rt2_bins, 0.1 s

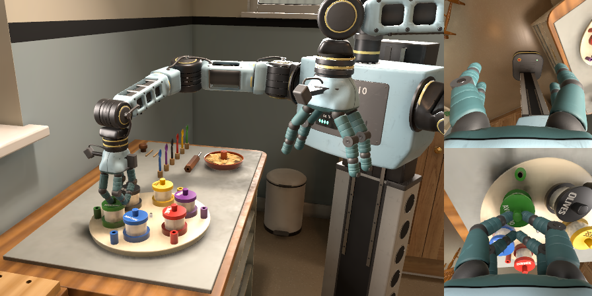R 534 -358 105, 0 0 -100, -87 -49 0, 9, tips 19 -13 130, 19 12 131, -19 2 128, -19 -8 129. L 410 140 335, 0 0 -100, 0 -100 0, 112, tips 19 66 131, 19 -66 131, -19 -66 131, -19 66 131. Base. Camera 963 482 561, -64 -69 -33, -74 67 2

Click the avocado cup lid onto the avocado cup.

0 128 128 127 128 128 128 255 128 128 128 128 128 128 128 128 128 128 128 128 128 128 128 128 128 128 0 128 128 128 128 128 128 128 128 128 128 128 128 128 128 128
